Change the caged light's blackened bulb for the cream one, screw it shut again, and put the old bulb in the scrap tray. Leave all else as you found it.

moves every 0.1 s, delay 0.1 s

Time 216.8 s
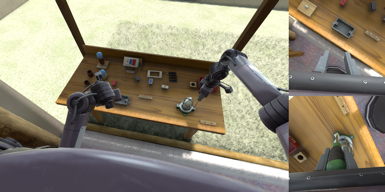C558 R582668352499600499455499411029e590577282 L457644334488591541596500528034e433623237 E511557

R500498498501446500500
R500498499500446500500
R499499499500446500500
R499498499500446500500
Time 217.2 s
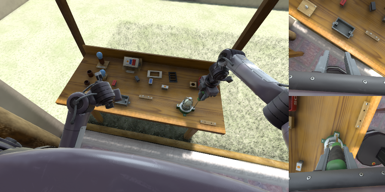C558 R582667352500600499525500403029e591575283 L457644334488591541596500528034e433623237 E511557

R499499498500445500500
R499498499501446500500
R499499498501446500500
R500498498500446500500
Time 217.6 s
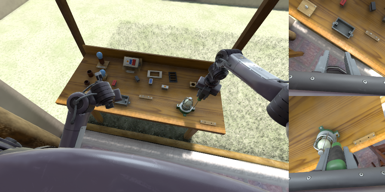C558 R582667352500600500588500453029e591571284 L457644334488591541596500528034e433623237 E511557

R500499498500446500500
R499500499500450500500
R499502498500469500500
R499503499500493500500
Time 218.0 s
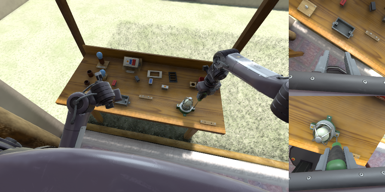C558 R582668352500600499596500527029e591568285 L457644334488591541596500528034e433623237 E511557

R499503498500521500500
R500502498500543500500
R500501498500553501500
R500501498500556500500
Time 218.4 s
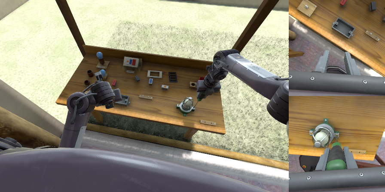C558 R583668353500600499599500488029e590570285 L457644334488591541596500528034e433623237 E511557

R500501497500556500500
R500501497500555500500
R500501497500555500500
R499501497500555500500
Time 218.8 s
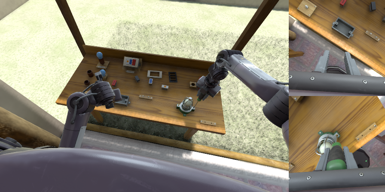C558 R583668353500600500558500418029e590573284 L457644334488591541596500528034e433623237 E511557

R500502497500555500500
R500502497500556500500
R499502497500556500500
R499502497500555500500
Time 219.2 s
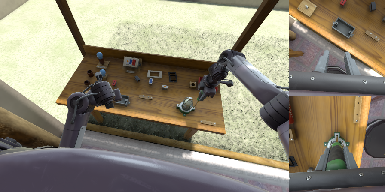C558 R583668352500600500478500402029e590577283 L458644334488591541596500528034e433623237 E511557

R500502498500555500500
R500502498500556500500
R500502497500556500500e497504499
R499502497500555500500
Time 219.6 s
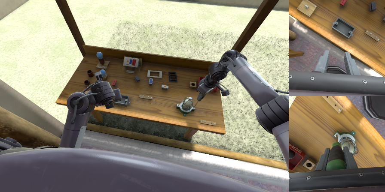C558 R582668353500600499413500450029e589580282 L458644334488591541596500528034e433623238 E511557

R500502497500555500500
R499502497500555500500
R500502497500556500500
R500502497500555500500
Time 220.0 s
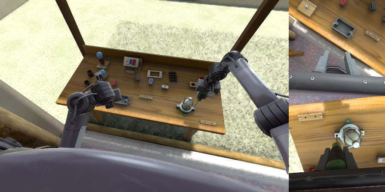C558 R582668352500600500405500530029e589582281 L457644334488591541596500528034e433623237 E511557

R500502497500555500500
R499502497500556500500
R499502498500556500500
R500502497500551500500
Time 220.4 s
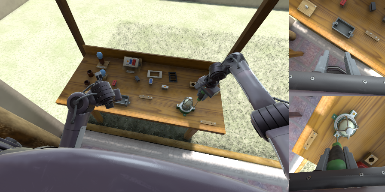C558 R582668352500600500459500591029e587585280 L457644334488591541596500528034e433623237 E511557

R500502497500532500500
R500502497500512500500
hold
hold
